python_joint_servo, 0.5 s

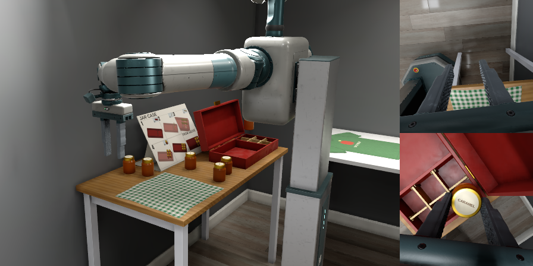R joints 57 90 -81 72 -72 63 -64, 416 -779 182, 13 11 -98, 64 -77 0, 51. L joints 109 82 -113 126 -91 85 -48, 428 450 300, 0 0 -100, 100 -3 0, 46. Torso joints 839. Base. Camera -372 1383 700, 45 -86 -26, -89 -46 1
right.servo_j([0.988, 1.579, -1.405, 1.254, -1.259, 1.092, -1.125])
right.gripper.move(0.051)
left.servo_j([1.897, 1.427, -1.976, 2.202, -1.586, 1.476, -0.836])
left.gripper.move(0.046)
torso.move(0.839)
base.move(0.000, 0.000, 0.000)

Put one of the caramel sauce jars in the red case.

right.servo_j([0.934, 1.537, -1.440, 1.199, -1.212, 1.016, -1.173])
right.gripper.move(0.038)
left.servo_j([1.896, 1.428, -1.976, 2.202, -1.586, 1.475, -0.837])
